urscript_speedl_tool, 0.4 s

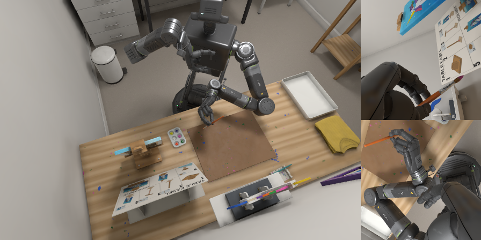R 120 685 615, 94 30 13, -28 94 -19, 72, tips 15 3 124, 24 90 126, 6 90 125, -10 41 66, -21 40 59. L 147 917 420, 33 11 -94, 86 36 35, 4, tips 16 -36 124, 24 -56 125, 6 -56 125, -10 -43 56, -22 -42 51. Base. Camera 1145, -1 90 43, 100 1 0

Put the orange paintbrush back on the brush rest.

speedl(in_tool([0.000, -0.001, 0.001, 0.00, 0.00, 0.00]), a=5) # right
rq_move(62) # right
set_thumb([0.000, 0.000, 0.000]) # right
set_index([0.000, 0.000, 0.000]) # right
set_middle([0.000, 0.000, 0.000]) # right
set_ring([0.000, 0.000, 0.000]) # right
set_little([0.000, 0.000, 0.000]) # right
speedl(in_tool([0.001, 0.145, 0.123, -0.34, 0.23, -0.54]), a=5) # left
rq_move(255) # left
set_thumb([0.000, 0.000, 0.000]) # left
set_index([0.000, 0.000, 0.000]) # left
set_middle([0.000, 0.000, 0.000]) # left
set_ring([0.000, 0.000, 0.000]) # left
set_little([0.000, 0.000, 0.000]) # left
set_base([0.000, 0.000, 0.000])
